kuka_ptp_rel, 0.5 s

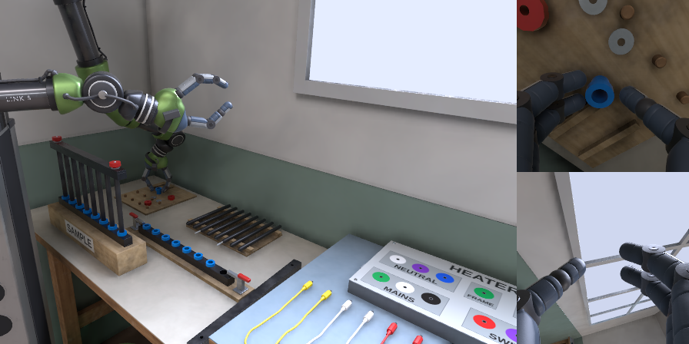R joints 0 -48 141 -1 -28 1, 404 -221 502, 97 0 25, -25 0 97, 30, tips 0 -24 146, 12 23 147, -12 23 147. L joints 35 7 56 -30 -91 -44, 320 455 34, 0 0 -100, -96 28 0, 29, tips 0 24 145, 12 -23 147, -12 -23 147. Torso joints 831. Base. Camera 191 -1000 619, 34 88 -34, 94 -35 3

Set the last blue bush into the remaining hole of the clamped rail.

L: GRIP(10.7)
L: SET_thumb({thumb_x 0.0, thumb_y -8.8, thumb_z 0.3})
L: SET_index({index_x 0.0, index_y 9.1, index_z -0.5})
L: SET_middle({middle_x 0.0, middle_y 9.1, middle_z -0.5})
